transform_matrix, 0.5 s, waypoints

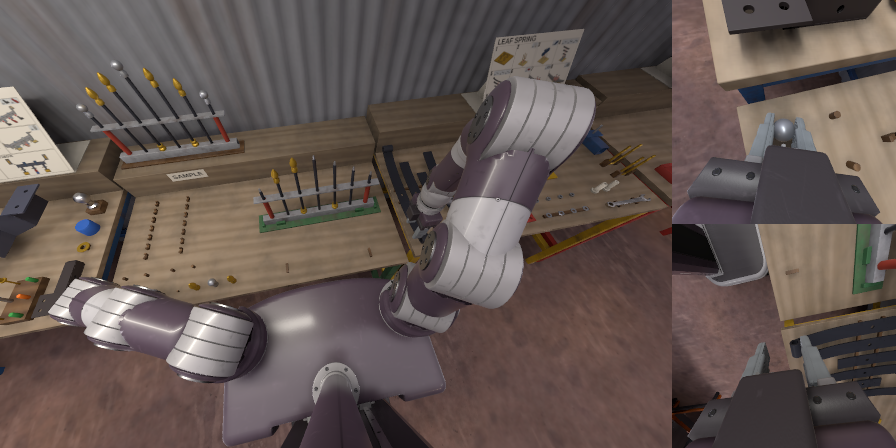R 289 -320 276, -1 0 -100, 100 -2 -1, 46. L 321 762 32, 26 59 -77, 91 -41 -1, 28. Base. Camera 6 -11 907, 48 -10 -87, -19 -98 0
right matrix: 0.017 1.000 -0.008 0.289 1.000 -0.017 -0.001 -0.320 -0.001 -0.008 -1.000 0.276; gripper: 0.046
left matrix: 0.315 0.914 0.257 0.321 0.698 -0.406 0.589 0.762 0.643 -0.006 -0.766 0.032; gripper: 0.028
base: 0.000 0.000 0.000

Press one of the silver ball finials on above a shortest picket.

right matrix: 0.017 1.000 -0.009 0.289 1.000 -0.017 0.000 -0.320 0.000 -0.009 -1.000 0.276
left matrix: 0.315 0.914 0.257 0.321 0.700 -0.406 0.588 0.761 0.641 -0.005 -0.767 0.049; gripper: 0.000
